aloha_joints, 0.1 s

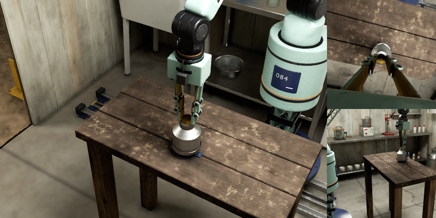R joints 11 36 101 0 43 163, 790 -144 168, 0 0 -100, -10 100 0, 36. Torso joints 157. Camera 1777 396 1124, -65 -42 -64, -54 84 0
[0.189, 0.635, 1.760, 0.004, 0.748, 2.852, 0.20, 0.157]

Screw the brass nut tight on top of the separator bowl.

[0.188, 0.635, 1.760, 0.004, 0.748, 2.863, 0.29, 0.157]
